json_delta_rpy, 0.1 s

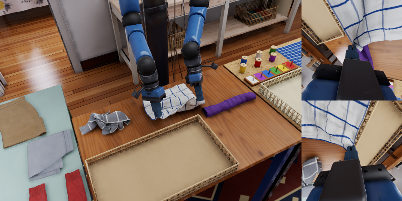R 544 -290 99, 40 0 -92, 78 52 34, 2. L 543 -75 98, 48 -1 -88, -70 60 -39, 2. Base. Camera 1200 -554 872, -67 24 -70, 40 91 -7

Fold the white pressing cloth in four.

{"right": {"position": {"x": -1.7, "y": 0.0, "z": 11.5}, "rotation": {"roll": -0.1, "pitch": 1.5, "yaw": 0.0}, "grip": 0.00}, "left": {"position": {"x": -2.0, "y": 0.4, "z": 11.6}, "rotation": {"roll": 0.1, "pitch": 1.5, "yaw": 0.0}, "grip": 0.00}}
